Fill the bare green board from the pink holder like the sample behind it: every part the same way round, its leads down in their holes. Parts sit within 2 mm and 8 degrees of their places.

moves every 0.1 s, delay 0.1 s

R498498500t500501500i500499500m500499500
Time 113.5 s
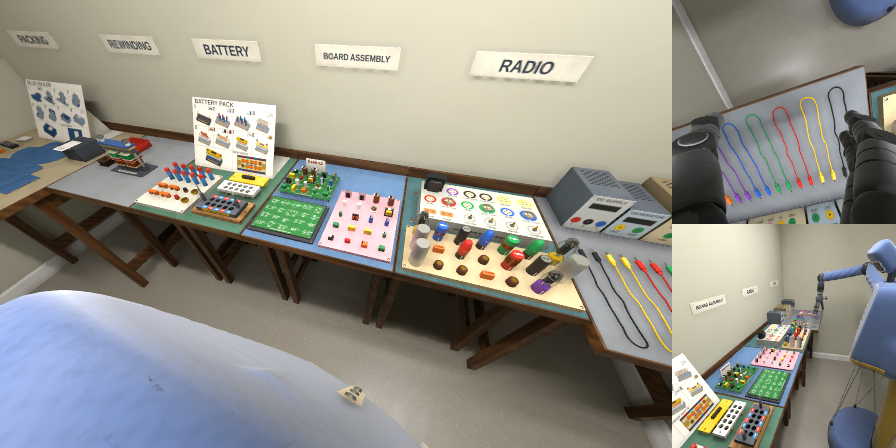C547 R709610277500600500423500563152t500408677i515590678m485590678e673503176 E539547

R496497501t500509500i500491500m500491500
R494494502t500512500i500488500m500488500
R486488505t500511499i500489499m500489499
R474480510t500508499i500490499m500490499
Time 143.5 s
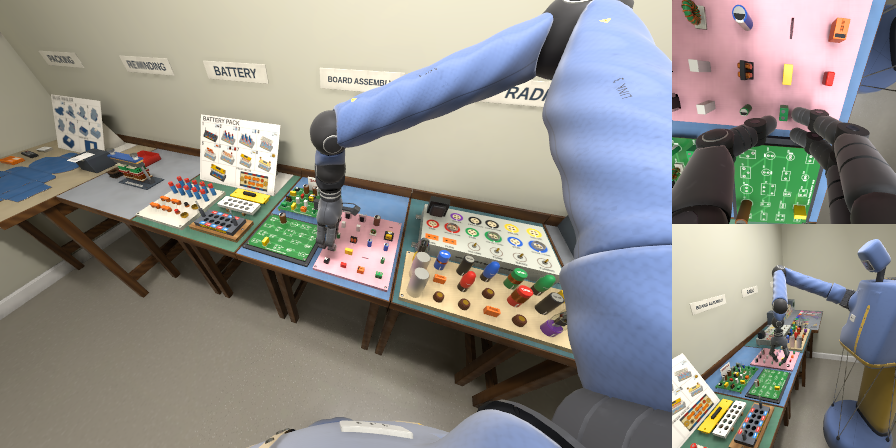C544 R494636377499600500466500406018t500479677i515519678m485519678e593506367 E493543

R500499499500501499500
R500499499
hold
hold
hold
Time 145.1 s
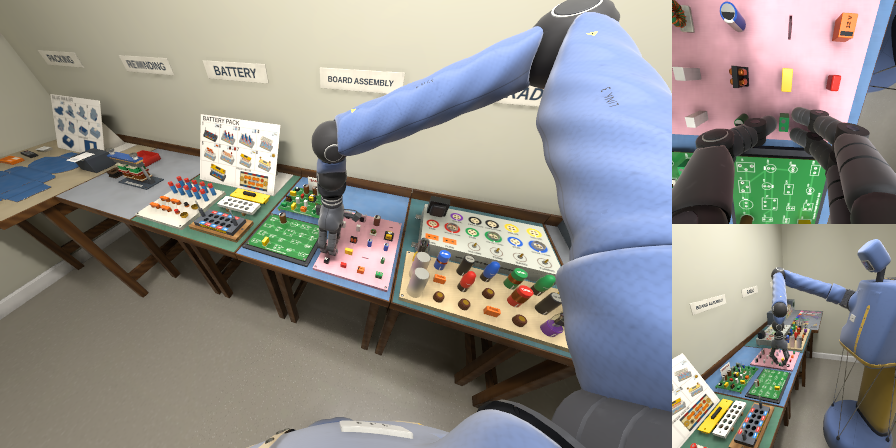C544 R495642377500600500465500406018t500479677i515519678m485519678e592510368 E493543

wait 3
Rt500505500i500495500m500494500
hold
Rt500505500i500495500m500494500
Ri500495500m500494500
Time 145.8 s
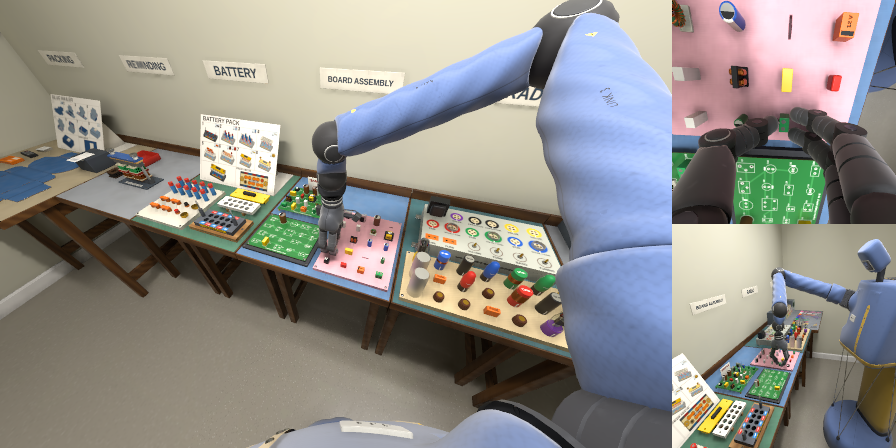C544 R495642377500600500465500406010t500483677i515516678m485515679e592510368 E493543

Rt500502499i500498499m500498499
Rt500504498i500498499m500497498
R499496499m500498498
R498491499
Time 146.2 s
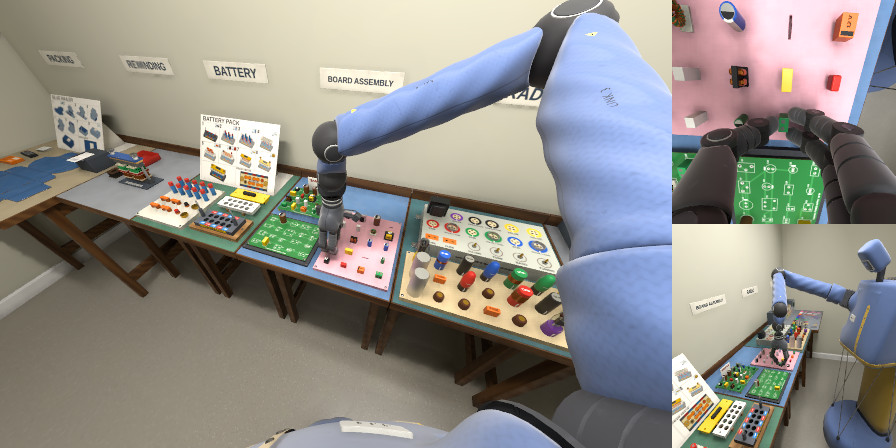C544 R495641377500600500465500406009t500483677i515515678m485514678e592510368 E493543

R492484500t500503499
R481478501e486487499
R466477503e471486502
R452481505e458491506
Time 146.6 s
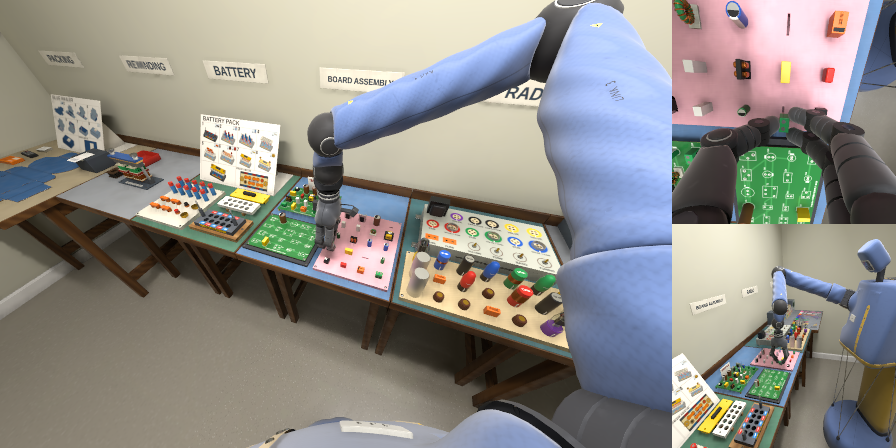C544 R489634378500600500466500406009t500483677i515515678m485514678e585504368 E493543

R444488507e450497509
R443495507e448502509
R442498506e448505507
R443499506e448507505
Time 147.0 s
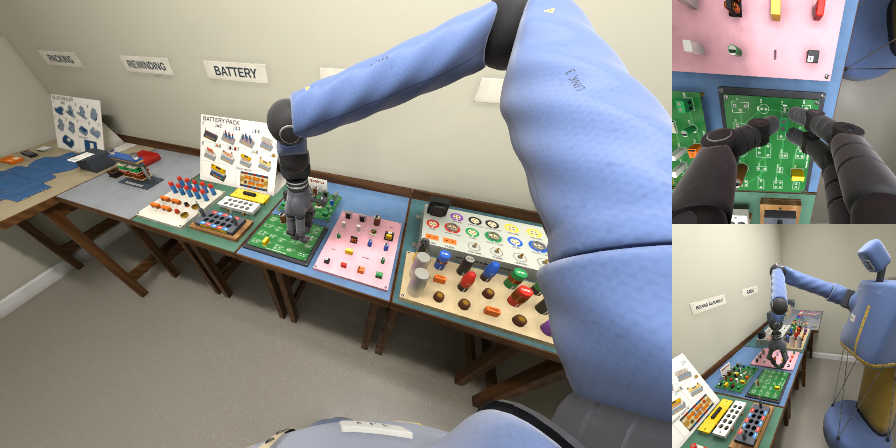C544 R466630381501600500465500406009t500483677i515515678m485514678e562504371 E493543

R444499506e449507503
R444499506e449507501
R448500505e452508499
R454503505e457511499
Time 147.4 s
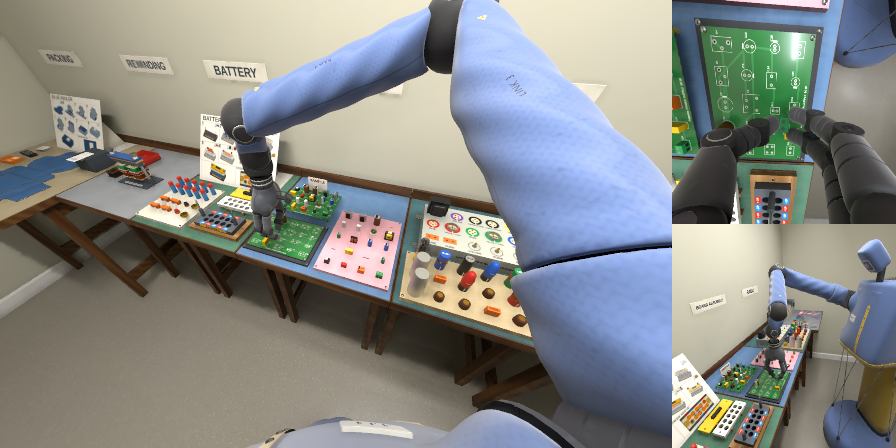C544 R442630384501600499465500406009t500483677i515515678m485514678e539506371 E493543

R464508504e466512499
R475512502
R486512501
R493510500
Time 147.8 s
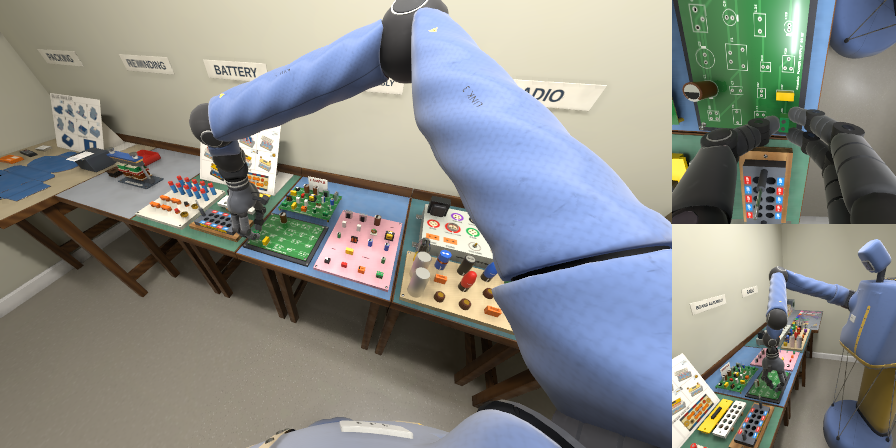C544 R428634386501600500465500406009t500483677i515515678m485514678e528510371 E493543

R498508499
R499504499
hold
hold
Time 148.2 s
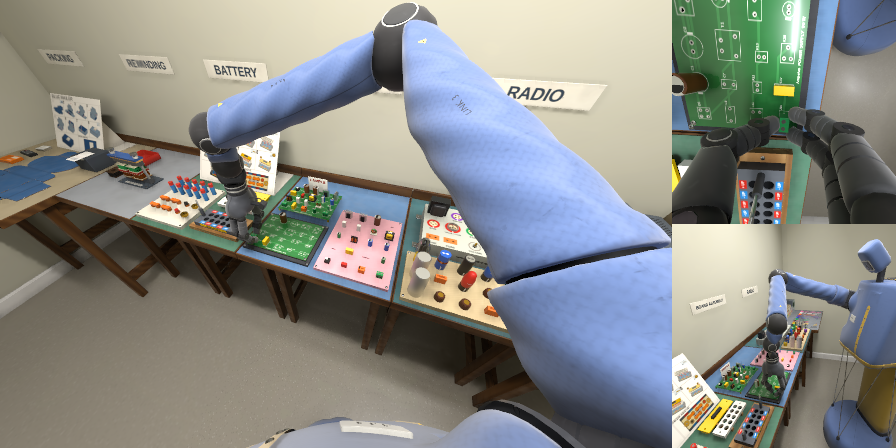C544 R427638386500600500465500406009t500483677i515515678m485514678e527512372 E493543

R500499499
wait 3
R499500499500499500500
R499502499499498499500
R499504499
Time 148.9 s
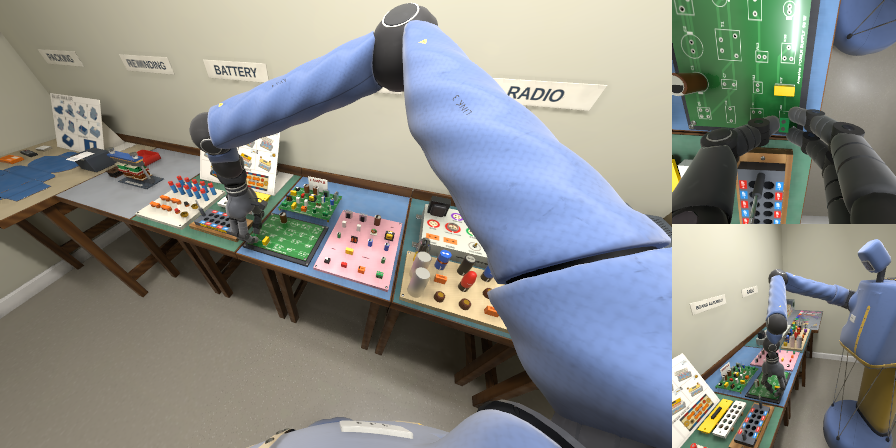C544 R427638386500600500466500406009t500483677i515515678m485514678e527512372 E493543

R499506499500500500500
R499505499
R500503499
hold
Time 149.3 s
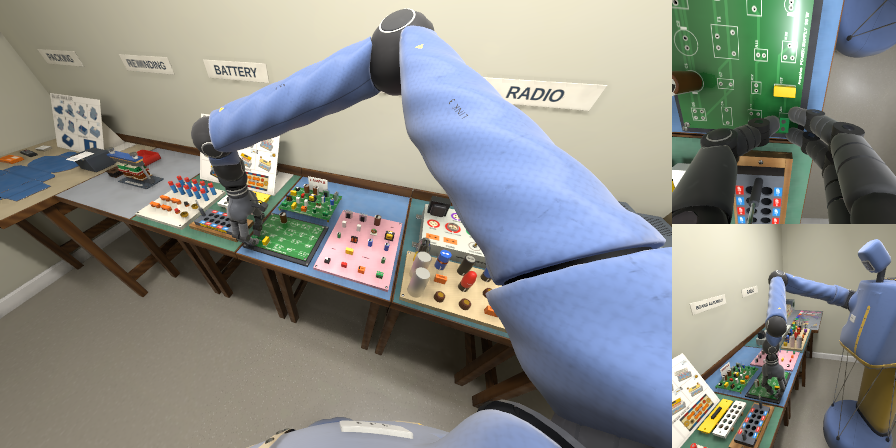C544 R427640386500600499467499406009t500483677i515515678m485514678e527514372 E493543

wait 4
Rt500501500m500499500
Rt500499500i500499500m500499500
Rt500498500i500502500m500502500
Rt500497500i500503500m500503500
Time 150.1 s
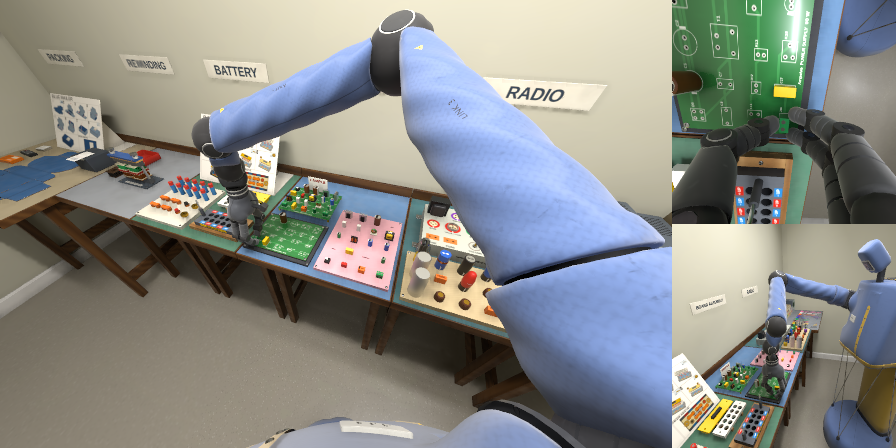C544 R427640386500600499467499406010t500482677i515515678m485514678e527514372 E493543

Ri500504500m500504500
hold
Ri500501500
Rt500499500m500504501
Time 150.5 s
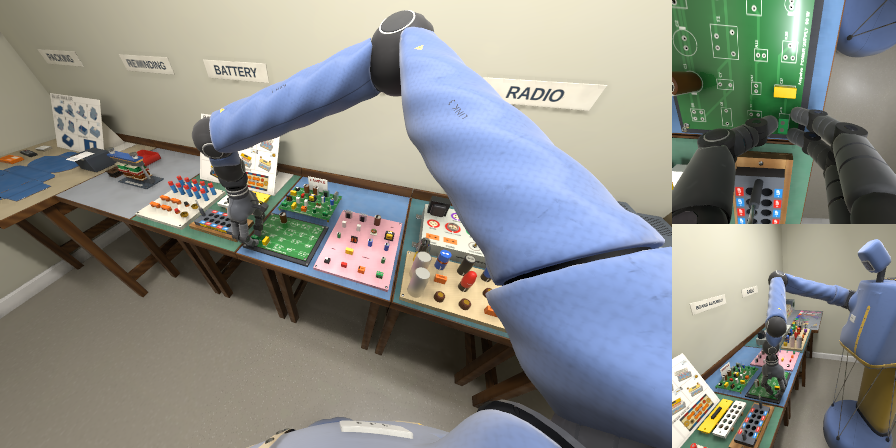C544 R427640386500600499467499406014t500480677i515518678m485515677e527514372 E493543

R499494499
R500484499
R507477496t500501500
R520475491
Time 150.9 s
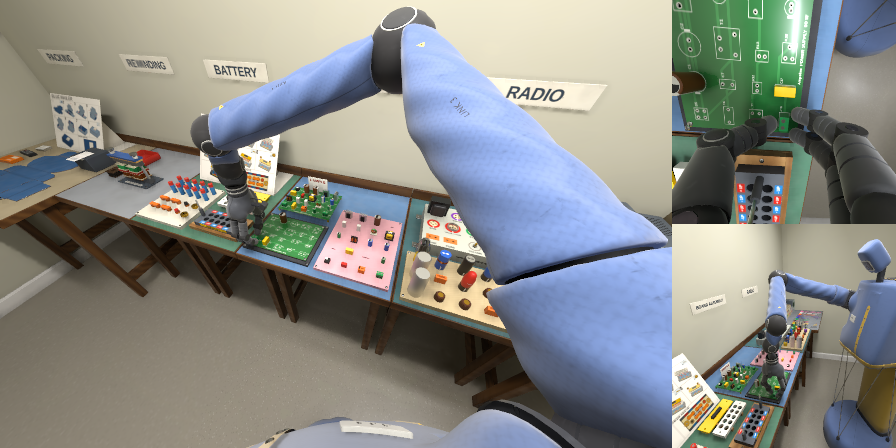C544 R428636386500600499467499406017t500479677i515518678m485518678e529510371 E493543

R536480486e536484501
R552490481e549488502
R561498478e558495503
R563502477e560498501
